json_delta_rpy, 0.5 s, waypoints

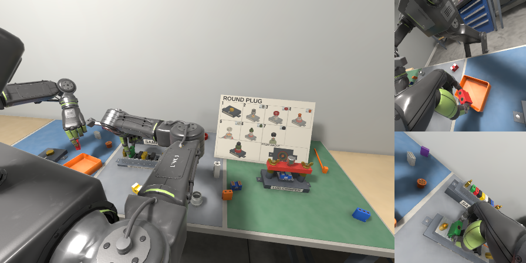R 486 183 962, 0 1 -100, 97 26 0, 20, tips 15 22 124, 14 68 125, 6 45 63, -10 43 55, -22 42 51. L 393 386 1003, 0 0 -100, 64 77 0, 19, tips 15 -22 124, 15 -68 126, 7 -45 63, -10 -42 56, -22 -42 51. Base. Camera -27 -326 1463, 79 31 -52, 37 -93 2

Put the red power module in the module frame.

{"right": {"position": {"x": 0.2, "y": -0.2, "z": -20.1}, "rotation": {"roll": -0.1, "pitch": 0.0, "yaw": 0.0}, "grip": 0.04, "thumb": {"thumb_x": 1.4, "thumb_y": 13.3, "thumb_z": -2.8}, "index": {"index_x": 1.7, "index_y": -12.0, "index_z": -2.9}, "middle": {"middle_x": 0.0, "middle_y": 0.0, "middle_z": -0.1}, "ring": {"ring_x": -0.1, "ring_y": 0.2, "ring_z": -0.3}, "little": {"little_x": 0.4, "little_y": 0.0, "little_z": 0.0}}, "left": {"position": {"x": -0.3, "y": 0.1, "z": -1.3}, "rotation": {"roll": 0.0, "pitch": 0.1, "yaw": 0.0}, "grip": 0.04, "thumb": {"thumb_x": 1.0, "thumb_y": -12.1, "thumb_z": -1.9}, "index": {"index_x": 2.1, "index_y": 12.9, "index_z": -3.1}, "middle": {"middle_x": 0.0, "middle_y": 0.0, "middle_z": -0.1}, "ring": {"ring_x": -0.2, "ring_y": -0.3, "ring_z": -0.3}, "little": {"little_x": 0.4, "little_y": 0.0, "little_z": 0.0}}}
